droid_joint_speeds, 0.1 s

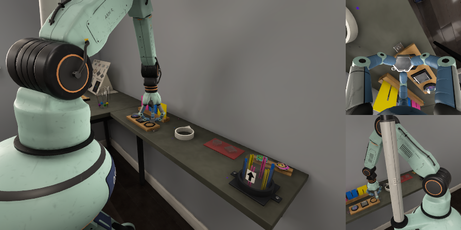R joints -52 39 111 -16 26 -70, 262 369 51, 1 -1 -100, -72 70 -1, 36, tips 0 -26 132, 22 13 132, -23 13 132. Torso joints 272. Base. Camera 98 -463 410, 29 88 -36, 95 -31 1

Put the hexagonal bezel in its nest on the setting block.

[-0.11, 0.14, -0.09, -0.05, -0.06, -0.09, 0.85, 0.000, 0.000, 0.000, 0.000, 0.000, 0.000, 0.000, 0.000, 0.000, 0.000, 0.000, 0.000, 0.00]
